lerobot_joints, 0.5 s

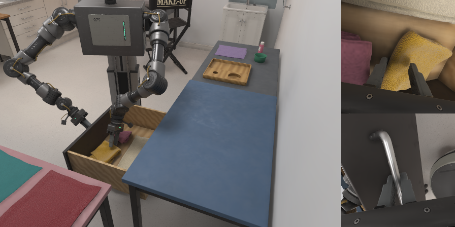R joints 38 47 -102 106 0 -13 -49, 358 -127 730, 26 70 -66, -23 -62 -75, 12. L joints 58 3 -126 86 -29 -53 48, 415 6 667, 44 -17 -88, 83 -31 47, 42. Torso joints 790. Base. Camera 1477 329 1668, -81 1 -59, -1 100 2
{"right_j1.pos": 38.5, "right_j2.pos": 46.9, "right_j3.pos": -102.1, "right_j4.pos": 105.5, "right_j5.pos": 0.2, "right_j6.pos": -13.0, "right_j7.pos": -49.2, "right_grip.pos": 11, "left_j1.pos": 58.0, "left_j2.pos": 2.9, "left_j3.pos": -126.4, "left_j4.pos": 86.3, "left_j5.pos": -29.1, "left_j6.pos": -53.0, "left_j7.pos": 48.3, "left_grip.pos": 38, "t1.pos": 789.5, "forward.pos": 0.0, "left.pos": 0.0, "turn_left.pos": 0.0}

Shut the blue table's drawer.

{"right_j1.pos": 38.4, "right_j2.pos": 47.1, "right_j3.pos": -102.1, "right_j4.pos": 105.5, "right_j5.pos": 0.2, "right_j6.pos": -12.9, "right_j7.pos": -49.0, "right_grip.pos": 0, "left_j1.pos": 60.1, "left_j2.pos": 5.0, "left_j3.pos": -120.0, "left_j4.pos": 93.8, "left_j5.pos": -40.0, "left_j6.pos": -56.4, "left_j7.pos": 53.6, "left_grip.pos": 38, "t1.pos": 790.1, "forward.pos": 0.0, "left.pos": 0.0, "turn_left.pos": 0.0}
